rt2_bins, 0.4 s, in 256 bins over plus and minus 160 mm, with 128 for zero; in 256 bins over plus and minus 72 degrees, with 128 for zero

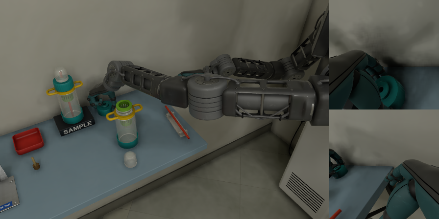R 555 -14 23, 29 76 -58, 94 -35 0, 96, tips 15 -12 123, 21 106 124, 4 106 125, -13 107 122. L 788 188 24, -1 0 -100, -100 -5 1, 61, tips 15 -8 124, 24 -84 125, 6 -84 126, -10 -41 66. Base. Camera 231 874 727, 31 -70 -65, -92 -40 0

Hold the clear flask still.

0 128 128 128 128 128 128 0 128 128 128 128 128 128 128 128 128 128 128 128 128 128 128 128 128 128 147 130 105 124 127 138 127 128 138 126 128 128 126 128 128 128
